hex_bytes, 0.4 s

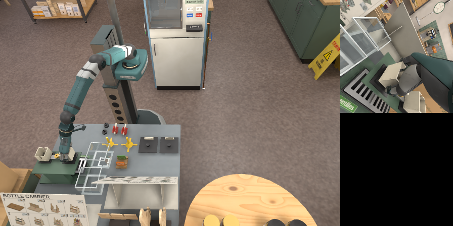R -643 1112 649, -27 96 2, -6 0 -100, 53, tips 16 12 125, 24 80 126, 7 80 125. Base. Camera 2067, -4 76 64, 100 5 0

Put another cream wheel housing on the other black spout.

8208058788008008009BE7EE80080180D7FB801800800800800800800
